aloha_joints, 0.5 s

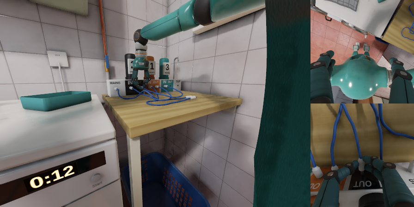R joints -52 132 71 65 111 -78 -63, 563 -492 904, 8 -4 -100, 38 93 0, 8, tips 0 -15 144, 12 8 146, -12 10 146. L joints 167 43 -71 79 -40 115 -1, 304 -5 1259, 0 0 -100, 0 -100 0, 126, tips 0 75 145, 12 -74 147, -12 -74 147. Torso joints 375. Base. Camera 150 -75 948, 58 -78 -24, -80 -60 0
[2.908, 0.753, -1.234, 1.381, -0.697, 2.009, -0.015, 1.00, 0.000, 0.075, 0.145, 0.012, -0.074, 0.147, -0.012, -0.074, 0.147, -0.915, 2.308, 1.241, 1.132, 1.935, -1.368, -1.096, 0.06, 0.000, -0.015, 0.144, 0.012, 0.008, 0.146, -0.012, 0.010, 0.146, 0.375, 0.000, 0.000, 0.000]

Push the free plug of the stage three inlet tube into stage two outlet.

[2.907, 0.751, -1.235, 1.379, -0.698, 2.009, -0.017, 1.00, 0.000, 0.075, 0.145, 0.012, -0.074, 0.147, -0.012, -0.074, 0.147, -0.931, 2.348, 1.240, 1.053, 1.955, -1.373, -1.138, 0.00, 0.000, 0.013, 0.128, 0.012, -0.015, 0.133, -0.012, -0.012, 0.134, 0.375, 0.000, 0.000, 0.000]
